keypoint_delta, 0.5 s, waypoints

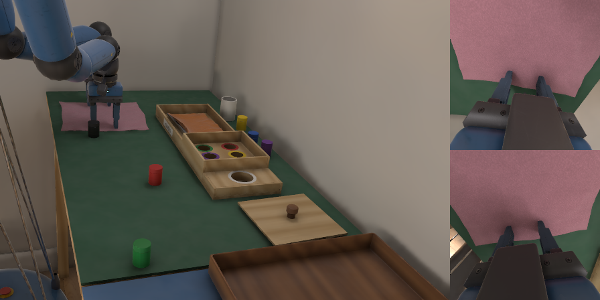R -299 557 1407, 0 100 0, 95 0 30, 53. L -359 557 1597, 0 100 0, -95 0 -31, 53. Base. Camera 563, 4 39 92, 99 -11 0

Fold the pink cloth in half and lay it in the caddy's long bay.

R500501500505500501496501499 L500501500496501499504501502
